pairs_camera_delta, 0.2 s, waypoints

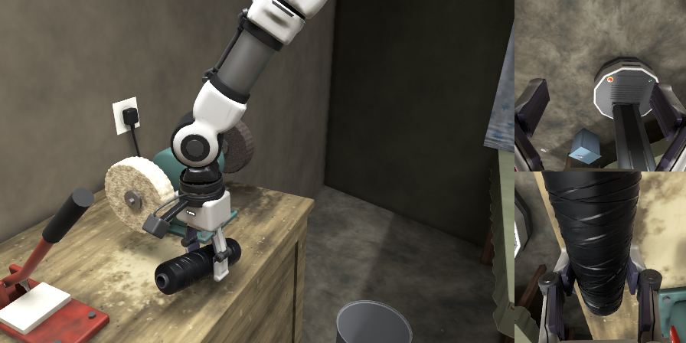R -83 152 653, 0 91 41, -83 -23 51, 45. L 64 247 -51, 1 91 42, -30 -40 87, 96. Camera 459, -1 -91 -42

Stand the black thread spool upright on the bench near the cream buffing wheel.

R: position x=+15 y=-26 z=+21 rotation rx=-8.8 ry=-0.1 rz=+5.1 grip=-9 | L: position x=+0 y=+0 z=+0 rotation rx=+0.0 ry=+0.0 rz=+0.1
